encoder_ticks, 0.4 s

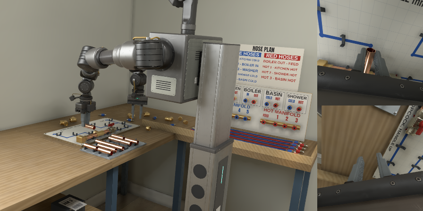R joints 90 25 -112 119 -71 -10 -122, 420 -174 92, 0 0 -100, 83 56 0, 30. L joints 84 -7 -116 48 -67 12 -30, 605 38 50, 0 0 -100, 2 -100 0, 20. Torso joints 777. Base. Camera -640 1303 542, 52 -83 -20, -84 -54 7
3071,2330,776,3398,1245,1931,657,30,3002,1968,727,2592,1288,2184,1707,20,777,0,0,2048

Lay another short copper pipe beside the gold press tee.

3071,2330,776,3399,1245,1931,657,30,2972,1954,710,2553,1310,2184,1693,0,777,0,0,2048
